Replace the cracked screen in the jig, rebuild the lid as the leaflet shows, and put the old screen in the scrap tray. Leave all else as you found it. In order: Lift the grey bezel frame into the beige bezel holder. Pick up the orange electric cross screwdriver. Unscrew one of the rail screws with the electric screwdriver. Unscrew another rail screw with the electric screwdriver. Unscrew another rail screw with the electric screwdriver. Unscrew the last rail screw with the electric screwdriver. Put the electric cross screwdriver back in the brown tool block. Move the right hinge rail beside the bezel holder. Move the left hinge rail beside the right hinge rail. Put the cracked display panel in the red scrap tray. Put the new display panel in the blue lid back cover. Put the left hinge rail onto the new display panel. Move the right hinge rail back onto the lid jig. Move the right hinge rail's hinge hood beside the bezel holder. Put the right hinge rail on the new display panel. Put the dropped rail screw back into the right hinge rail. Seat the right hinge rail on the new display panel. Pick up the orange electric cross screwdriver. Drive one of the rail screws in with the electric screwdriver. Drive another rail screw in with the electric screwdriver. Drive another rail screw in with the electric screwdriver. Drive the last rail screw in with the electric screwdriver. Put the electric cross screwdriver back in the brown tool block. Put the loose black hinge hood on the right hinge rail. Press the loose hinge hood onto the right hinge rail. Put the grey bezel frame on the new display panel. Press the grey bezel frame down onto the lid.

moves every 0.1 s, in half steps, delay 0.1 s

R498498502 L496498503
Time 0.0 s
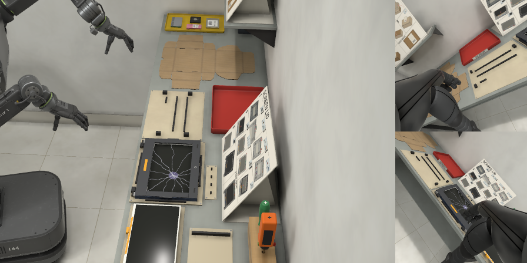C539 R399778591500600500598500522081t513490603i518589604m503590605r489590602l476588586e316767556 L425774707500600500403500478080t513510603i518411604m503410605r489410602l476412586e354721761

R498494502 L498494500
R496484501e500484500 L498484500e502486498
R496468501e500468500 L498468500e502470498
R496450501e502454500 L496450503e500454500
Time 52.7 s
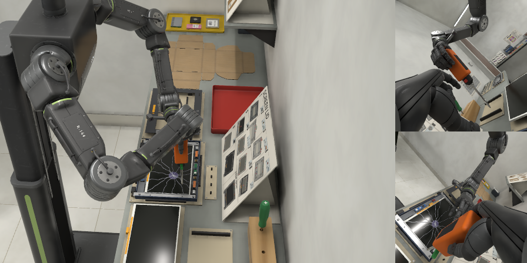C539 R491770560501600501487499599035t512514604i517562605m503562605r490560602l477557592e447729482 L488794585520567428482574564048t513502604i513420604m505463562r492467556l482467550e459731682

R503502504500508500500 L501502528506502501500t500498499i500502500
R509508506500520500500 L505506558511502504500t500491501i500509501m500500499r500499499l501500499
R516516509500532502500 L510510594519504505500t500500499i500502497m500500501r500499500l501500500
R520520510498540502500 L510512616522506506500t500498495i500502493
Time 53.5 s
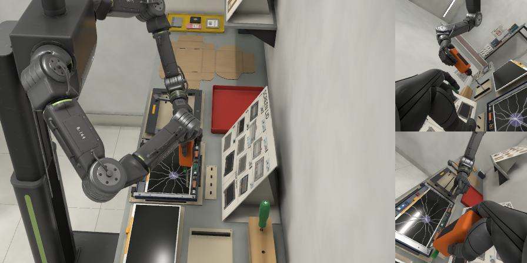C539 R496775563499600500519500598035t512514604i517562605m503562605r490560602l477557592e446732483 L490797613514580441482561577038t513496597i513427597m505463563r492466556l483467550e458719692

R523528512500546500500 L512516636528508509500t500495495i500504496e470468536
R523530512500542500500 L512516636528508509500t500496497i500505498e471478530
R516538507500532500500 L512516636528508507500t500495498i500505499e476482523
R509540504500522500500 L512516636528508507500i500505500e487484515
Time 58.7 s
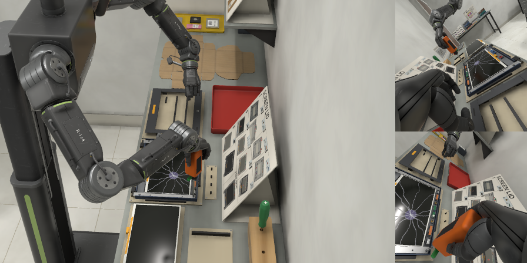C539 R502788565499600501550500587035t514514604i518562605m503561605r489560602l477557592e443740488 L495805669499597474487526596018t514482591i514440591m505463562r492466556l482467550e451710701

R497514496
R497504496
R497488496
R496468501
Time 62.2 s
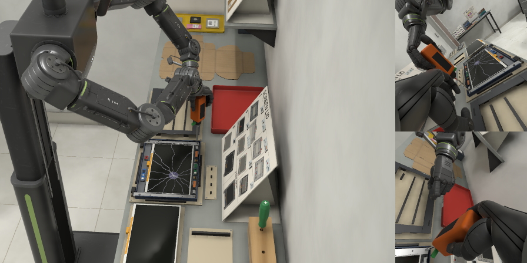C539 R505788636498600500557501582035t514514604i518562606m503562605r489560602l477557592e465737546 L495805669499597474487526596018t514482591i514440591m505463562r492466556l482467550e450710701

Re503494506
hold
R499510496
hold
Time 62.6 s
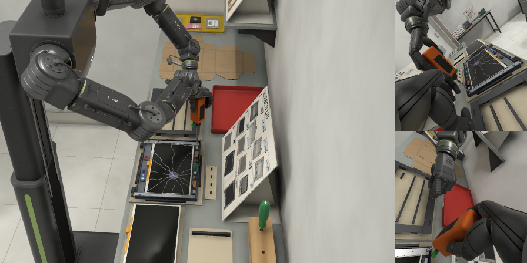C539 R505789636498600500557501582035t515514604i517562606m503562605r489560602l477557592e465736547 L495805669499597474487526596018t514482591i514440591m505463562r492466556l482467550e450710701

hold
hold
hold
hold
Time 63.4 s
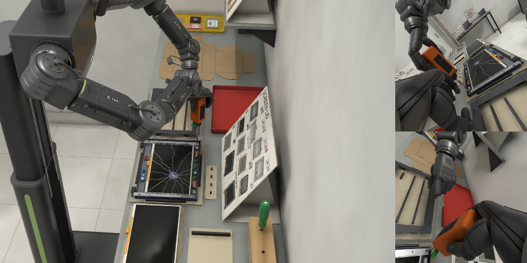C539 R505789636498600500557501582035t515514604i518562606m503562605r489560602l477557592e466736547 L495805669499597474487526596018t514482591i514440591m505463562r492466556l482467550e450710701

hold
Rt503543481i499474491m500486495r501495499
hold
hold
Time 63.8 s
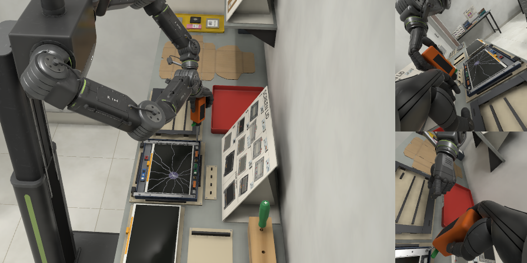C539 R505789636498600500557501582035t515514604i516562605m503561605r489559602l477557592e466736547 L495805669499597474487526596018t514482591i514440591m505463562r492466556l482467550e450710701

hold
hold
Rt500544481r501495499
hold
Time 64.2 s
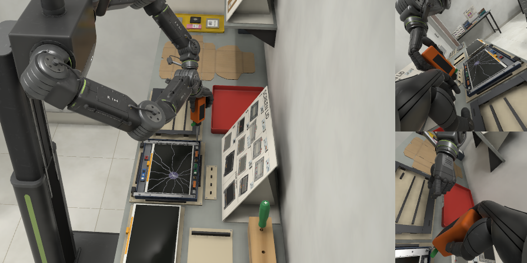C539 R505789636498600500557501582035t516514604i515562605m502561604r489559602l477557592e466736547 L495805669499597474487526596018t514482591i514440591m505463562r492466556l482467550e450710701

hold
hold
hold
hold
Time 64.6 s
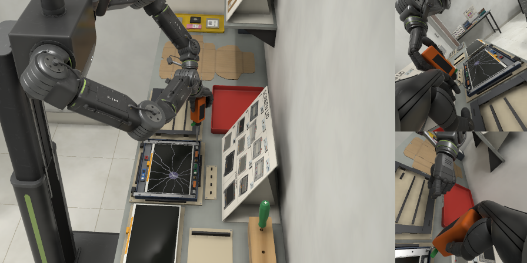C539 R505788636498600500557501582035t516514604i515562605m502561604r489559602l477557592e466736547 L495805669499597474487526596018t514482591i514440591m505463562r492466556l482467550e450710701

Rt499544481
hold
Rt502544480m501487496
R497512494
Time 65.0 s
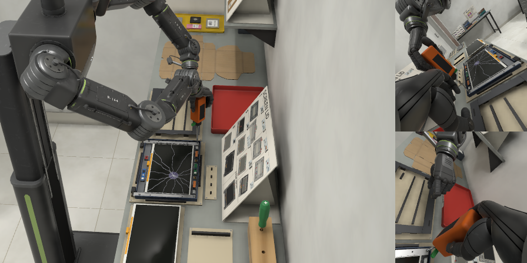C539 R505788636498600500557501582035t515514604i515562605m502561605r489559602l477557592e466736547 L495805669499597474487526596018t514482591i514440591m505463562r492466556l482467550e450710701

R497500494e507492497
R497486494e517480493
R495466497e522472488
R483448497502496500500e525466483
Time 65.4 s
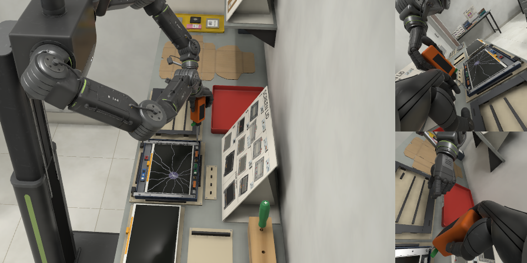C539 R505788636498600500557501582035t516514604i515562605m502561605r489559602l477557592e467735546 L495805669499597474487526596018t514482591i514440591m505463562r492466556l482467550e450710701

R445452500502488500500e516478479
R407468501502480500500e505496475 L495496497
R378484501500476500500e496512476
R366492503500472500500e490520481
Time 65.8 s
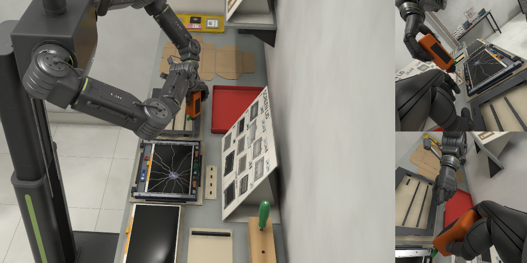C539 R498781636498600501552500585035t516514604i515563605m502561605r489559602l477557592e470731542 L495805669499596474487526596018t514482591i514440591m505463562r492466556l482467550e450710701

R364496503500472500500e488520488
R365498505500470500500e485520495
R366500503500472500500e484520499
R376504501500474500500e484520503
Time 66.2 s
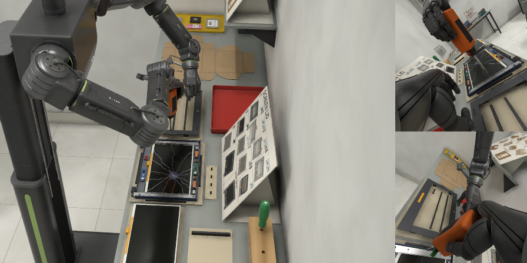C539 R476781637499600501538500592035t516514604i515562605m502561605r489559602l477557592e468735539 L495805669499596474487526596018t514482591i514440591m505463562r492466556l482467550e450710701

R407518501500480502500
R443530501
R471528499500494502500
hold
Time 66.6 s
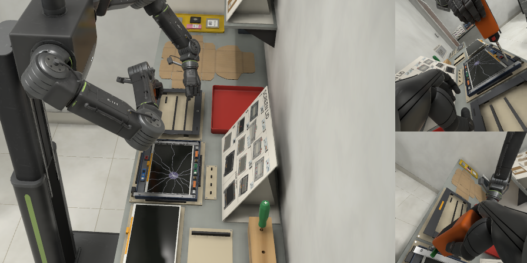C539 R459784637499600500527500596035t516514604i515562605m502561605r489559602l477557592e465738539 L495805669499597474487526596018t514482591i514440591m505463562r492466556l482467550e450710701

hold
hold
hold
R495506497
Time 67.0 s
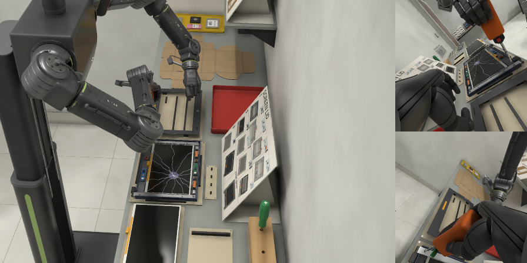C539 R458786637498600501526500597035t516514604i515563605m502561605r489559602l477557592e464740539 L495805669499597474487526596018t514482591i514440591m505463562r492466556l482467550e450710701

R493516497
R493522497
R495522497
R498514498
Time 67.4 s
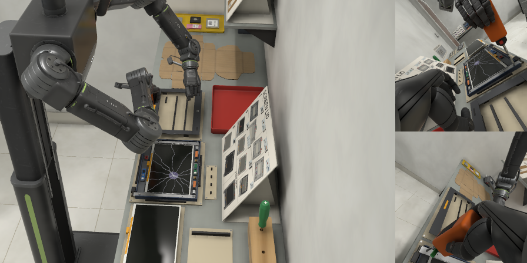C539 R458789637498600501526500597035t516514604i515562605m502561605r489559602l477557592e463741539 L495805669499597474486526596018t514482591i514440591m505463562r492466556l482467550e450710701

R499510496
R499510496
hold
hold
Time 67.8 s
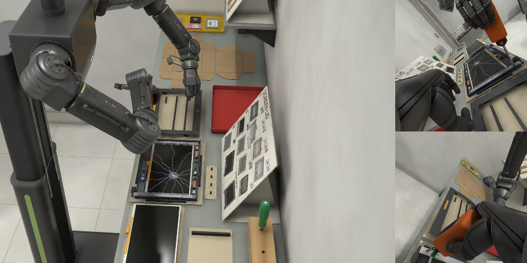C539 R457789637499600501526499597035t516514604i515563605m502561605r489559602l477557592e463741539 L495805669499597474487526596018t514482591i514440591m505463562r492466556l482467550e450710701

hold
hold
hold
hold
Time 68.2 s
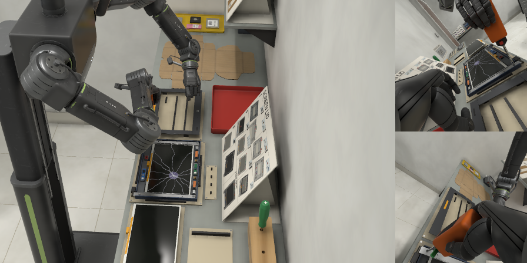C539 R458789637499600501526499597035t516514604i515563605m502561605r489559602l477557592e463741539 L495805669499597474487526596018t514482591i514440591m505463562r492466556l482467550e450710701

hold
hold
hold
hold
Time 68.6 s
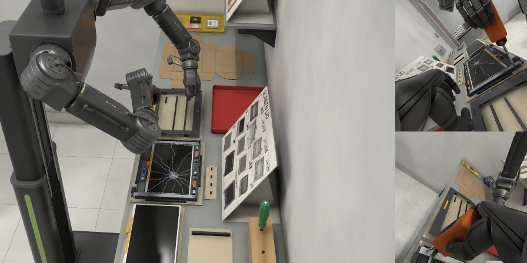C539 R458789637499600501526499597035t516514604i515563605m502561605r489559602l477557592e463741539 L495805669499597474487526596018t514482591i514440591m505463562r492466556l482467550e450710701

hold
hold
hold
hold
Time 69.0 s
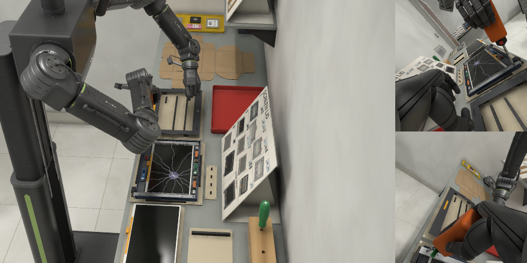C539 R457789637499600501526499597035t517514604i515563605m502561605r489559602l477557592e463741539 L495805669499597474487526596018t514482591i514440591m505463562r492466556l482467550e450710701

hold
hold
Rt500543481
hold
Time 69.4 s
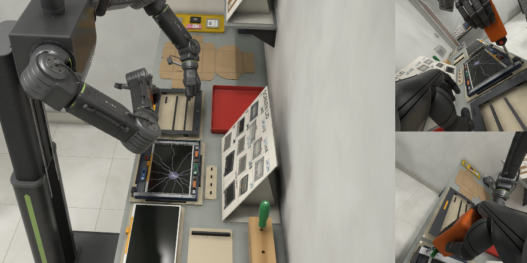C539 R457789637499600501526499597035t517514604i515563605m502561605r489559602l477557592e463741539 L495805669499597474487526596018t514482591i514440591m505463562r492466556l482467550e450710701

hold
hold
Rt502544480
hold
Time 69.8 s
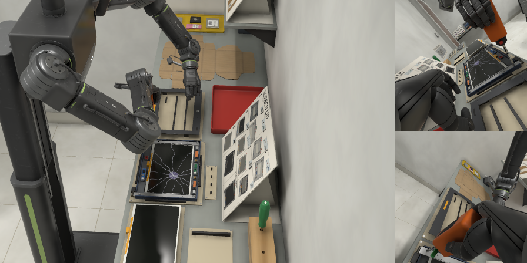C539 R457788637499600501526499597035t516514604i515563605m502561605r489559602l477557592e463741540 L495805669499597474487526596018t514482591i514440591m505463562r492466556l482467550e450710701

hold
hold
R499512496
R499500496
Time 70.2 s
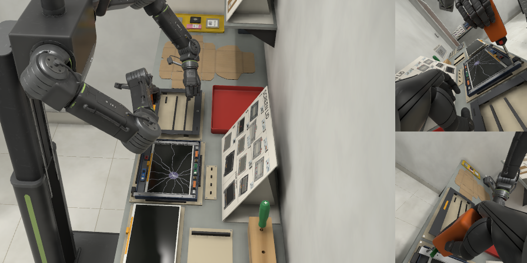C539 R458789637499600501526499597035t518514604i515563605m502560604r489558601l477557592e463741540 L495805669499597474487526596018t514482591i514440591m505463562r492466556l482467550e450710701

R499486496
R499466492
R497448482500498500500
R496452446500492500500
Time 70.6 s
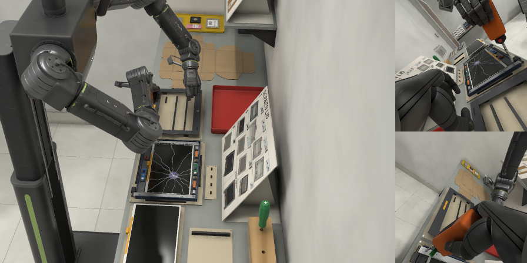C539 R458786637498600501526500597035t518514604i515563605m502561605r489558602l477557592e463740539 L495805669499596474486526596018t514482591i514440591m505463562r492466556l482467550e450710701

R493470408500486500500e520472413
R493486377500482500500e515470383
R493494365500482502500e506466371
R494496363500482502500e495462369
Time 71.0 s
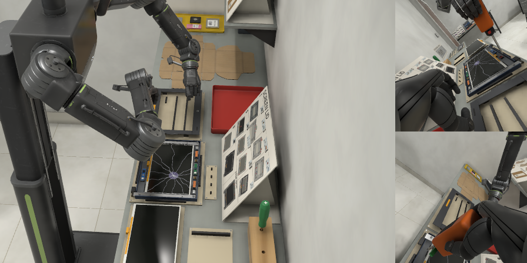C539 R457781622499600501518499598035t518514604i515563605m502561605r489558602l477557592e466737527 L495805669499596474487526596018t514482591i514440591m505463562r492466556l482467550e450710701

R493498365498480502500e488454370
R493498365498480500500e478446374
R491498365498480500500e470438375
R492498363498482502500e463432379
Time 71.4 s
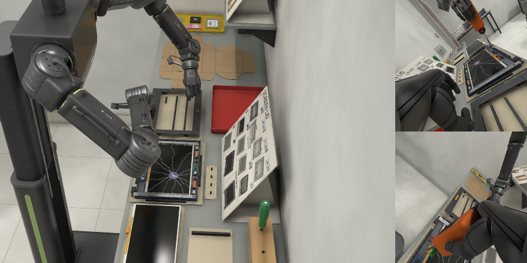C539 R457781599498600501507499600035t518514604i515563605m502561605r489558602l477557592e464730504 L495805669499596474487526596018t514482591i514440591m505463562r492466556l482467550e450710701

R492498363498482502500e456426386
R493500367498482502500
R495504377498482500500
R495518409
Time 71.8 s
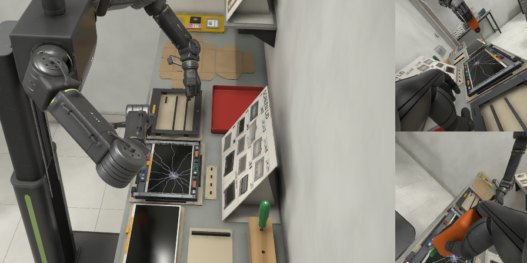C539 R456781576498600500496500600035t518514604i515563605m502561605r489558602l477557592e457718484 L495805669499597474487526596018t514482591i514440591m505463562r492466556l482467550e450710701

R495532444500492502500
R497528474
R498516490
hold
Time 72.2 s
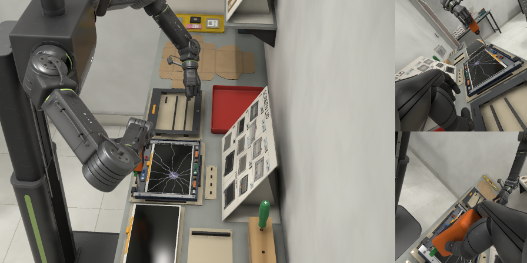C539 R455786567497600500491499600035t518514604i515563605m502561605r489558602l477557592e451714476 L495805669499597474486526596018t514482591i514440591m505463562r492466556l482467550e450710701

R498500498498500498500
R498498498
hold
R498496498500500500500
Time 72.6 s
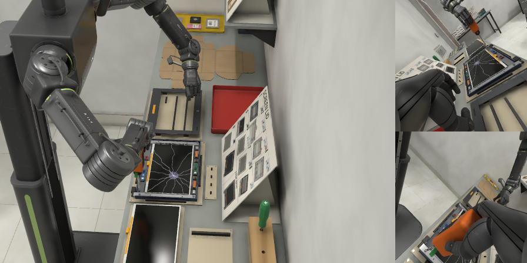C539 R456786567497600499491500600035t518514604i515563605m502561605r489558602l477557592e451714476 L495805669499597474487526596018t514482591i514440591m505463562r492466556l482467550e450710701

hold
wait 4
R496498501
hold
hold
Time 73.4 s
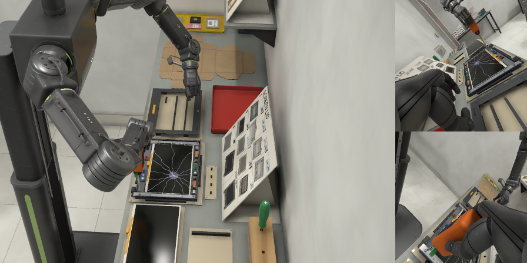C539 R456786567497600499491500600035t518514604i515563605m502561605r489558602l477557592e451714476 L495805669499597474487526596018t514482591i514440591m505463562r492466556l482467550e450710701

R498498500
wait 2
R498508498
R498516498
R498524500
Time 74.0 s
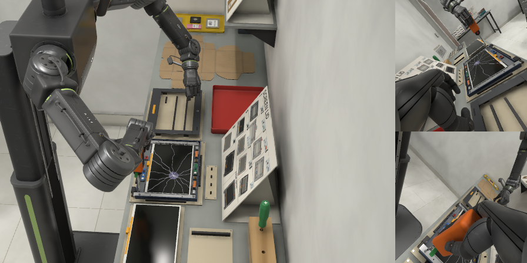C539 R456787567497600499491500600035t518514604i515563605m502561605r489558602l477557592e451714477 L495805669499597474487526596018t514482591i514440591m505463562r492466556l482467550e450710701

R498522500
R498514500
hold
R499512496t499543481r501495499
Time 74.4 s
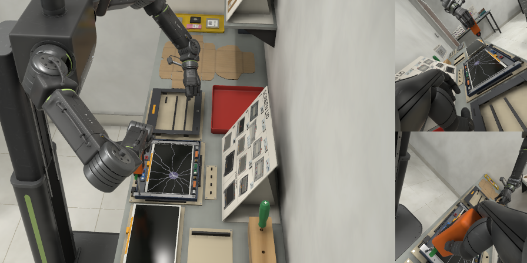C539 R455789567497600499491500600034t519515604i515563605m502560605r489558602l477557592e451716477 L495805669499597474487526596018t514482591i514440591m505463562r492466556l482467550e450710701

hold
hold
hold
hold
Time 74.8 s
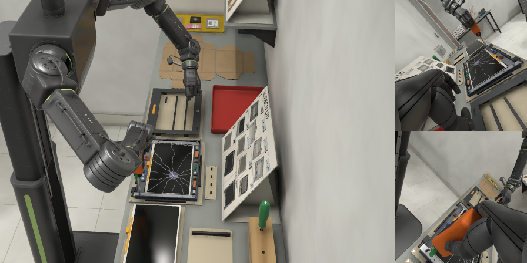C539 R456789567497600499491500600034t519514604i515563605m502560605r490557602l477557592e451716477 L495805669499597474487526596018t514482591i514440591m505463562r492466556l482467550e450710701

hold
hold
hold
hold
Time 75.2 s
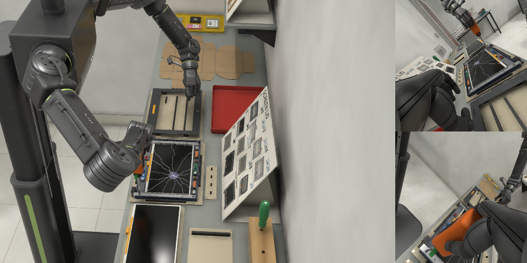C539 R456789567497600499491500600034t519514604i515563605m502560605r490557602l477557592e451716477 L495805669499597474487526596018t514482591i514440591m505463562r492466556l482467550e450710701

hold
hold
hold
hold
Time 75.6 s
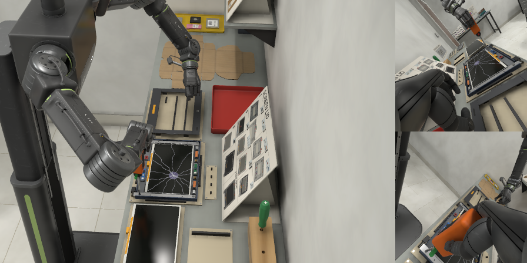C539 R456789567497600499491500600034t519514604i515563605m502560604r490557602l477557592e451715477 L495805669499597474487526596018t514482591i514440591m505463562r492466556l482467550e450710701

hold
hold
hold
hold
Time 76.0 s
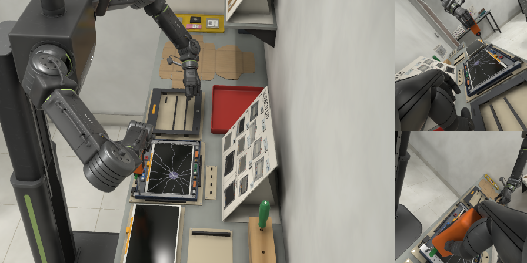C539 R456789567497600499491500600034t519514604i515563605m502560604r490557602l477557592e451715477 L495805669499597474487526596018t514482591i514440591m505463562r492466556l482467550e450710701

hold
hold
hold
hold
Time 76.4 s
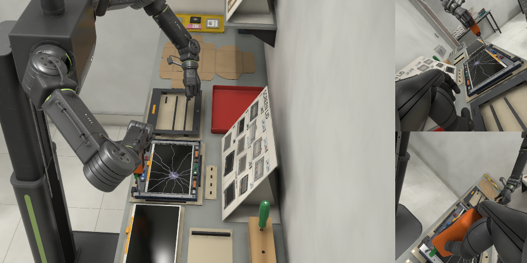C539 R456789567497600499491500600034t519514604i515563605m502560604r490557602l477557592e451715477 L495805669499597474487526596018t514482591i514440591m505463562r492466556l482467550e450710701

hold
hold
hold
hold
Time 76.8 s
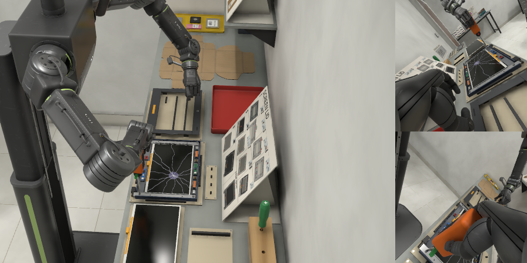C539 R456789567497600499491500600034t519514604i515563605m502560604r490557602l477557592e451715477 L495805669499597474487526596018t514482591i514440591m505463562r492466556l482467550e450710701

R497512494
R499504494
R499494496
R499482496
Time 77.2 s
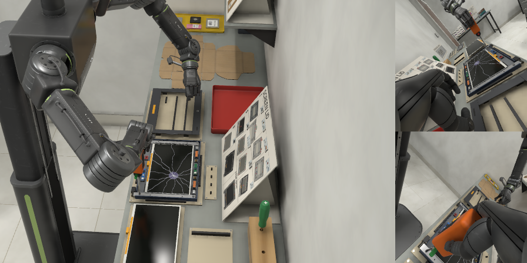C539 R456788567497600499491501600034t519514604i515563605m502560605r490558602l477557592e451715477 L495805669499597474487526596018t514482591i514440591m505463562r492466556l482467550e450710701

R498470498
R496458499
R496458499
R496470499
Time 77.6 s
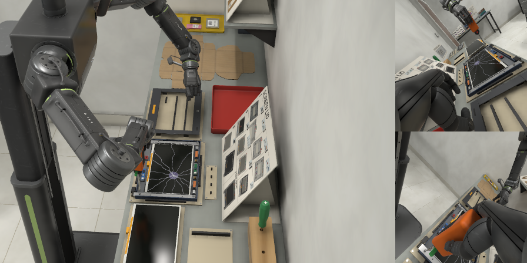C539 R456784567497600499491500600035t519514604i515563605m502560605r489558602l477557592e451713476 L495805669499597474487526596018t514482591i514440591m505463562r492466556l482467550e450710701

R498484498
hold
hold
hold
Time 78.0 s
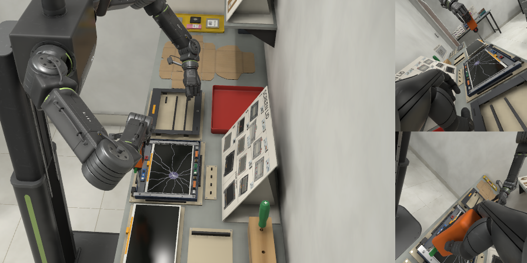C539 R456781567497600499491500600035t519514604i515563605m502560605r489558602l477557592e451712475 L495805669499597474486526596018t514482591i514440591m505463562r492466556l482467550e450710701

hold
R513496502500510500500 L493496483502490502500
R529494505500520500500 L489494463505480503500
R551494509502532500500 L483490442507470503500
R561492509502540500500 L480488428509462504500
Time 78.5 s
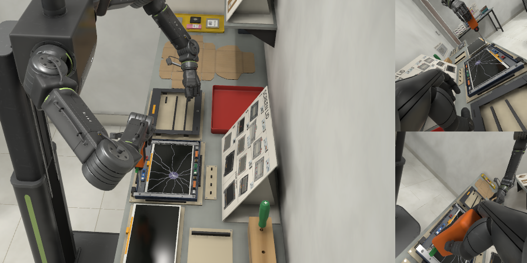C539 R458781567497600499496500600035t519514604i515563605m502560605r490558602l477557592e451712475 L494804666499597475482525595018t514482591i514440591m505463562r492466556l482467550e449709702

R569492509502546500500e506510509 L477486421509458504500
R571490511500548498500e508512513 L476486417509454504500
R573492511500548498500e508516513 L476486415507454505500
R574492513502548498500e509520517 L476486417509454504500
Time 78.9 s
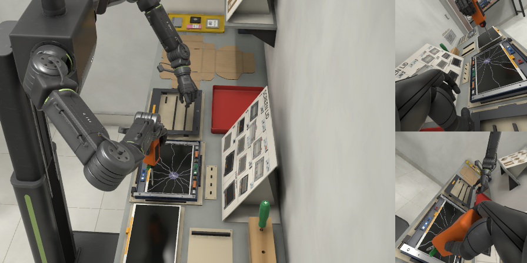C539 R471780569497600501524500597035t519514604i515563605m502560605r490558602l477557592e452714477 L491803652502598481456518588018t514482591i514440591m505463562r492466556l482467550e444705706

R575492510502548498500 L476486417509456504500
R573490511502548498500 L476486417509456504500
R573490511500548498500 L476486417509456504500
R573490511500548500500 L476486417509454504500
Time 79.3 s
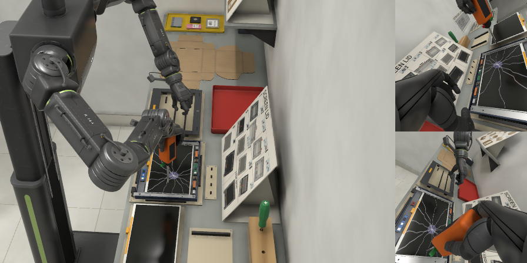C539 R482779571497600502547500588035t519514604i515563605m502560605r490558602l477557592e453717480 L488801640503599487436512576018t514482591i514440591m505463562r492466556l482467550e442708706

R574490513500548500500 L476486417509454504500
R574490513502548498500 L478488417509454504500
R574490513502548498500 L478488417509454504500
R573490511500548498500 L478488415509456502500t500502500i500498500
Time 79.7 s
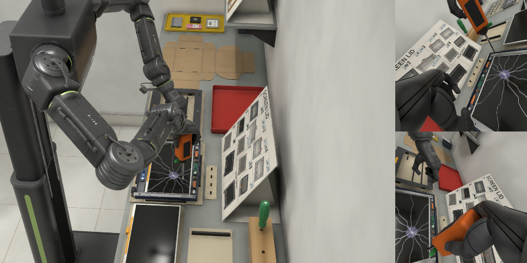C539 R495778574497600502570500572035t519514604i515563605m502560605r490558602l477557592e456721485 L485799626503600493418506557018t514482591i514440591m505463562r492466556l482467550e443716703

R573490511500548498500 L481490408505458495500e545574426
R569490511500546498500 L486492403501462486500t500503500i500497500e541584413
R559492511500538498500 L492498404497470472500t499504500i499496500e526584412
R544492508500530498500 L499502411491480463500t499503500i499497500
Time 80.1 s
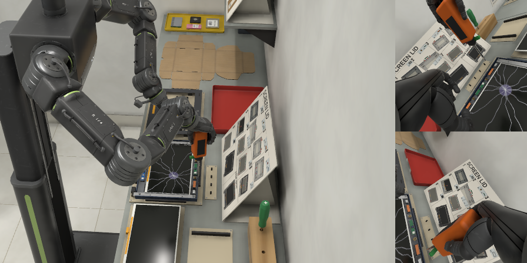C539 R509777576498600503588500547035t519514604i515563605m502560605r490558602l477557592e461725494 L482797609507600497406508532022t514485591i514437591m505463563r492466556l482467550e451733688

R525494505500518498500 L504506422488490458500t498505500i499494500e487576431
R511494502 L505508432488496456500t500502500i500497500e471572442
Rt500543481r500494499 L507510438487498454500t500507504i499494504e458570449
L509510439487500454500t501503501i500498501e453566448
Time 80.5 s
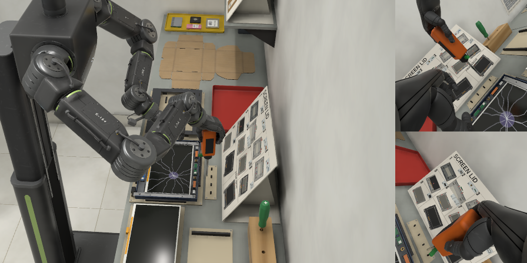C539 R514776577499600503593500537035t519514604i515563605m502560605r490558602l477557592e463726497 L484798596527596493407528525028t512489591i513432591m505463563r492466556l482467550e450742679

L509512439489500453500t500507505i500493506e451562444
L509514439489502453500t500503502i500497502e452558442
L509514441489502453500t500507508i500495508e454552438
Rr501494498 L508514444489502455500t500503505i500498503e458546437
